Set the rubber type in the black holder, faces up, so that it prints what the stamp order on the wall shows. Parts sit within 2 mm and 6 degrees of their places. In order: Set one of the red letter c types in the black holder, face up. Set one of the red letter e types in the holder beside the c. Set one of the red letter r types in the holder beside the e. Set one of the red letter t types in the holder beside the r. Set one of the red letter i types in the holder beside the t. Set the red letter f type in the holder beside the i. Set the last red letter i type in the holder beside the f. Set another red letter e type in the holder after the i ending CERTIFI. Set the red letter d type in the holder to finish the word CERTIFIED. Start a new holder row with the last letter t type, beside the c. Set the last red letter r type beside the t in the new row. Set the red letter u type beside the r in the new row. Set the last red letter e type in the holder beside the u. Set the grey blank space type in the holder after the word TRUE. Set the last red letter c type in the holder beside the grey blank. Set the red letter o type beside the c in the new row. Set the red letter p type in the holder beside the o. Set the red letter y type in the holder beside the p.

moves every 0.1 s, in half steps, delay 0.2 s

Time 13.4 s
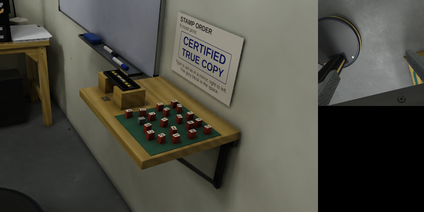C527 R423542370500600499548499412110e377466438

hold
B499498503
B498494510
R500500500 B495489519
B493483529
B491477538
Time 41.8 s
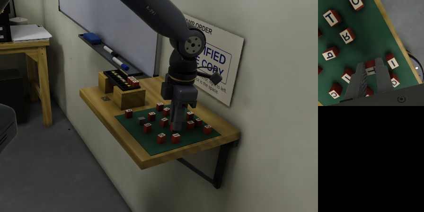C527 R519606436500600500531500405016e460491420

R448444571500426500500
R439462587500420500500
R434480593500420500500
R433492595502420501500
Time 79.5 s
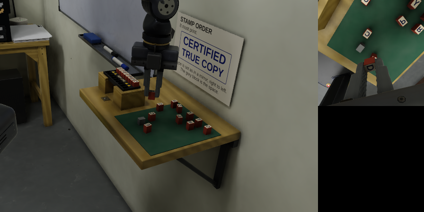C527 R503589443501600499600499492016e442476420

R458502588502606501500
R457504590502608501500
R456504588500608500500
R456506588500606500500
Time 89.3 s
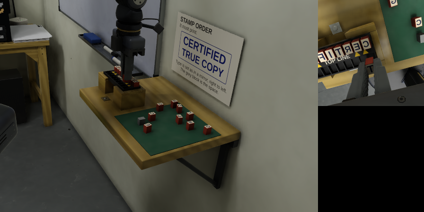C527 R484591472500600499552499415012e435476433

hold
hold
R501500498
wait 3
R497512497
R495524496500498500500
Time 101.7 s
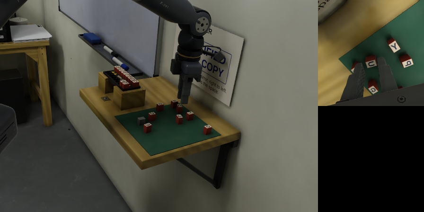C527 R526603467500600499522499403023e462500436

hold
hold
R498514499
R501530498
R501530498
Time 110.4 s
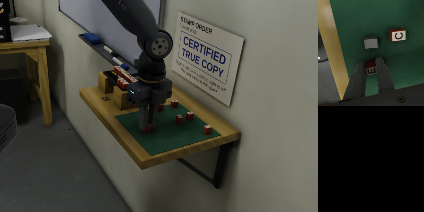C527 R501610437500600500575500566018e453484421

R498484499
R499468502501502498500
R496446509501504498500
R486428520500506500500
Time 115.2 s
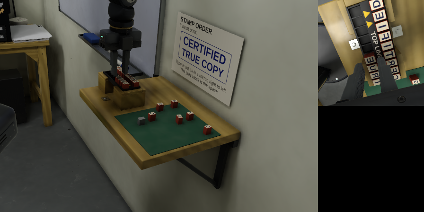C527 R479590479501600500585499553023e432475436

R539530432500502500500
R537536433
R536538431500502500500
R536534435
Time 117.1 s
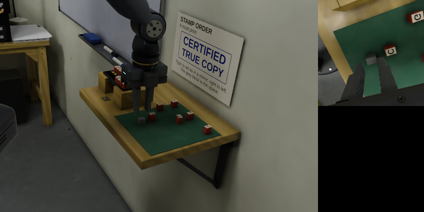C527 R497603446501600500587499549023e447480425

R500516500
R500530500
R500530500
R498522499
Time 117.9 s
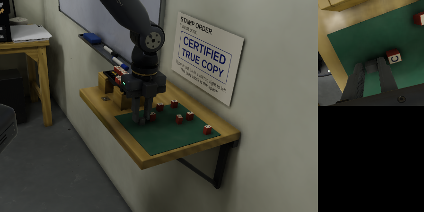C527 R497610447501600500587499549023e451484426

hold
hold
hold
R500496500
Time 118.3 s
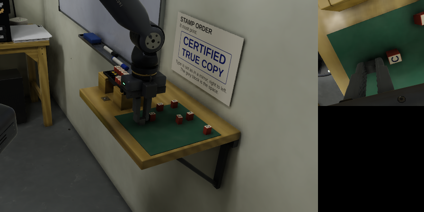C527 R497610447501600500587499549017e451484426

R500484500
R499468502
R493446510500498500500
R486430522
R474434543
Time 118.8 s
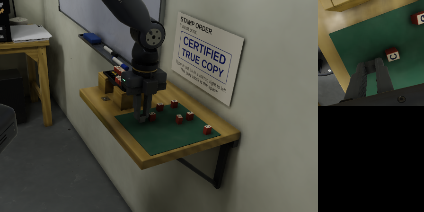C527 R497607447501600500587499549016e449482426

R461444566500498500500
R455464581
R451480583499498502500
R450492585
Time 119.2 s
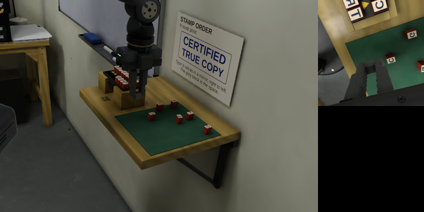C527 R491593456501600500586499551016e439475427

R451498583502498501500
R458502573
R466502561
R475502541500498500500
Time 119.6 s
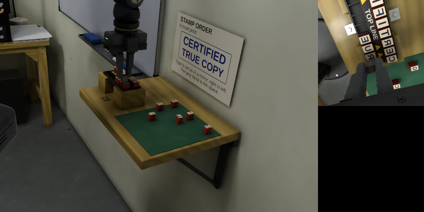C527 R481590475501600499586500552016e433475435

R484500526
R493500510
hold
hold
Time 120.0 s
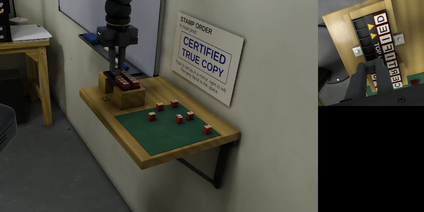C527 R475591485501600499585500553016e431477440

hold
hold
hold
R501498498
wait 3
R499512497
R499522497
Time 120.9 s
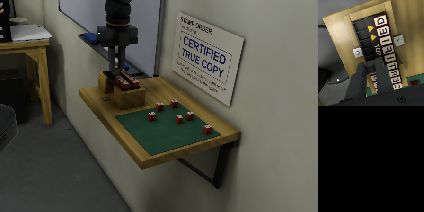C527 R475591485501600500585500553016e431477440

R498524499
R500518500
R500514500
R499510497
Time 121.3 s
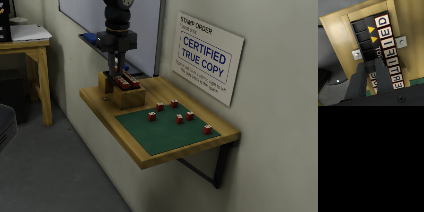C527 R475595485501600499585500553016e432478441

R499506497
hold
hold
R500500500500500500510
R500500500500500500507
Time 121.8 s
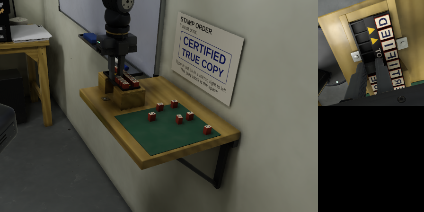C527 R475597485501600500585499553016e433479442

hold
hold
R499496497
R499484497
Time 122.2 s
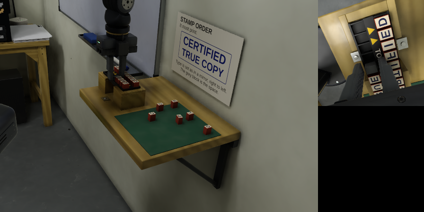C527 R475597485501600500585500553026e433479442

R502470496
R517458481
R533456462
R546478446
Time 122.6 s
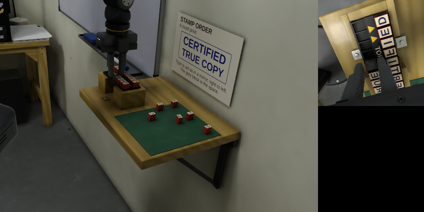C527 R475594485501600500585500553023e432478441

R555502437
R558520434
R558530434
R555536437
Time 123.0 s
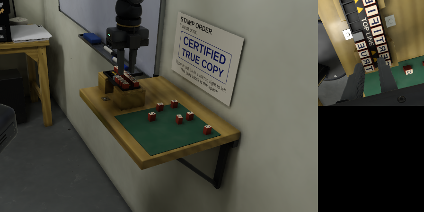C527 R485589474501600500585500553023e435476434

R551538440
R546538446
R538534456
R526526468
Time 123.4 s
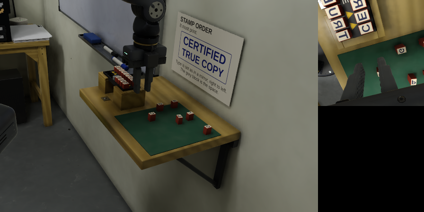C527 R497597460500600500585500553023e444480430

R515516482
R508508493
hold
hold
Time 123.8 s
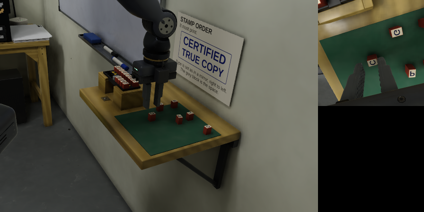C527 R504603453500600500585500553023e450484428

R497498501
hold
hold
hold
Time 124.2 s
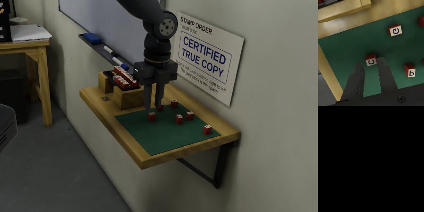C527 R504603453501600500585500553023e451484428

R497498501
hold
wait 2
R498516499
R499532497
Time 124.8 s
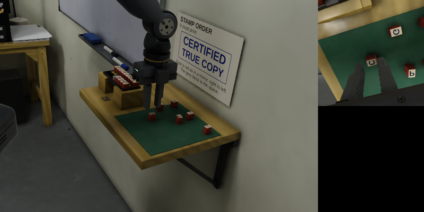C527 R504603453501600500585500553023e450484428

R499530497
R500520500
R498514499
R500506500
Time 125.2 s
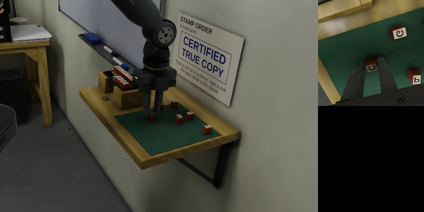C527 R504609453501600500585500553023e453487429

hold
hold
R498500499500500500477
hold
hold
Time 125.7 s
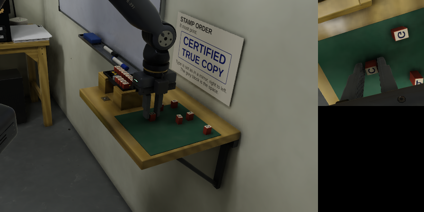C527 R504610453501600500585500553023e454488430

hold
R498496499
R498484499
R499468502
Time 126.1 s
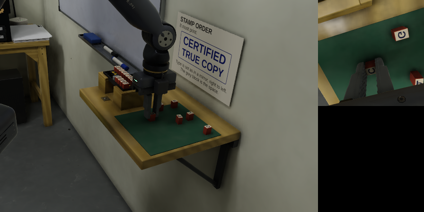C527 R504610453501600500585500553017e454488430

R491446509
R482430520
R464430541
R446440561
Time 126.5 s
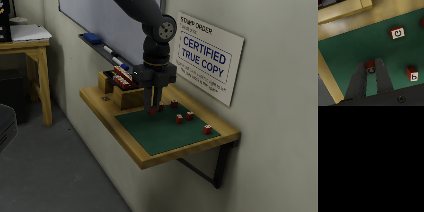C527 R503603454501600500585500553016e450484429

R434460573
R430478578
R429490580
R429498580
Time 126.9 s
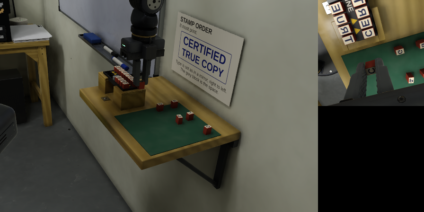C527 R492591466501600499585499553016e439477431

R438504569
R452506553
R469504534
R482504520
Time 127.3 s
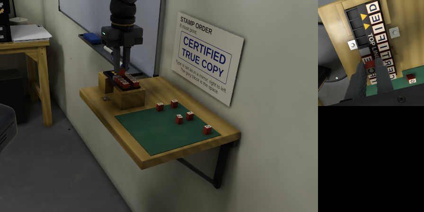C527 R479590481501600499585500553016e432476438

R491502509
hold
hold
hold
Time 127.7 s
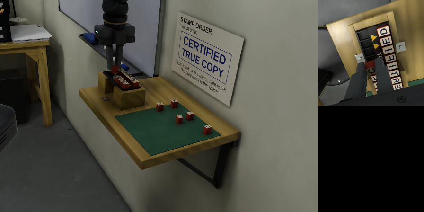C527 R473591489501600500585500553016e430477441

hold
hold
R501500498
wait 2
R499498497
hold
R501500498
R501512498
R499522497
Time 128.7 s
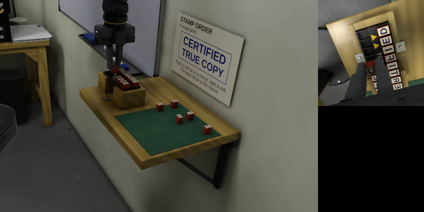C527 R473591488501600500585500553016e430477441

R498522499
R500518500
R499514497
R499510497
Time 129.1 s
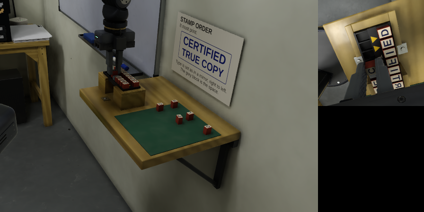C527 R473595488501600500585500553016e431479443

hold
hold
hold
R501500498500500500510
R501500498500500500507
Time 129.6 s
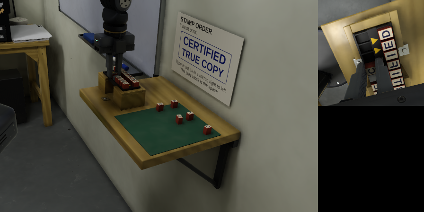C527 R473597488501600500585500553016e432480444

hold
R498498499
R498490499
R498478499
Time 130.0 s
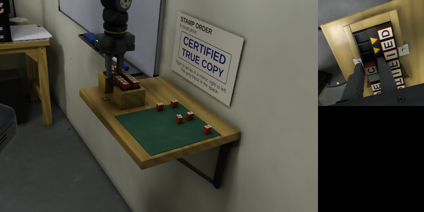C527 R473597488501600500585500553023e432480444

R510464492
R531452479
R560458459
R586478440
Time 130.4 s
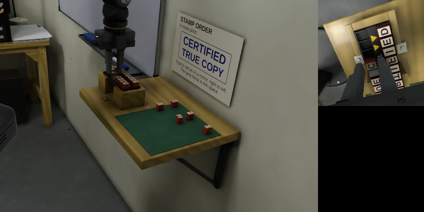C527 R473594488501600500585500553023e431478442

R599500431
R603512428
R605520427
R603526428
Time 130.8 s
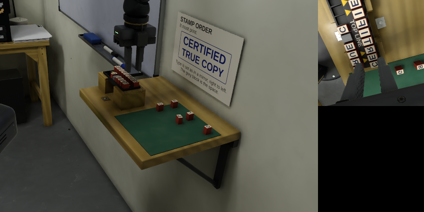C527 R491588476500600500585500553023e438478435

R600530429
R602532430
R599534431
R593534435
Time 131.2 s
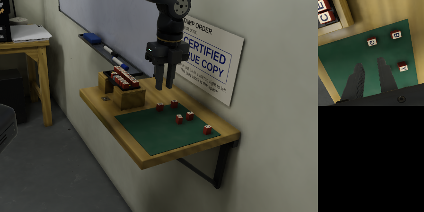C527 R514593460500600500585500553023e452486430

R580530444501500498500
R564524455
R548516467
R529510480
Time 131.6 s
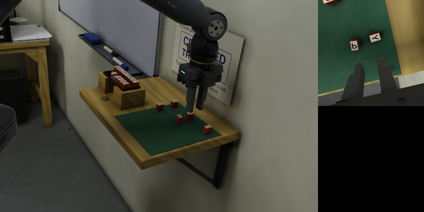C527 R534600446500600500585500553023e465498424

R513506491
R504500495
hold
hold
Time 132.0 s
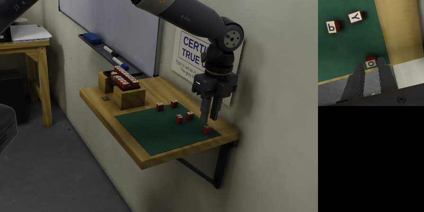C527 R542603441500600500585500553023e470504422

hold
hold
R497498501
R497498503
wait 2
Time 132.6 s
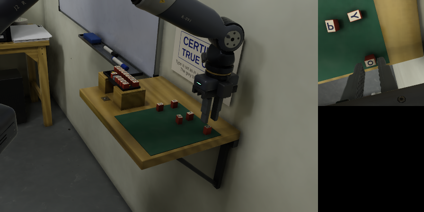C527 R542603441501600500585500553023e470504422

hold
R496514498
R495530496
R497530497
R498520499
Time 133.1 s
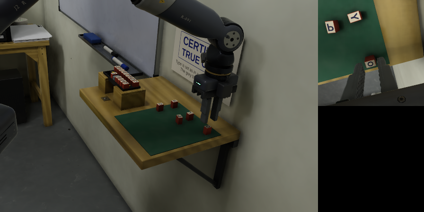C527 R542604441501600500585499553023e470505422

R497512501
R497506501500500500477
R498502499
hold
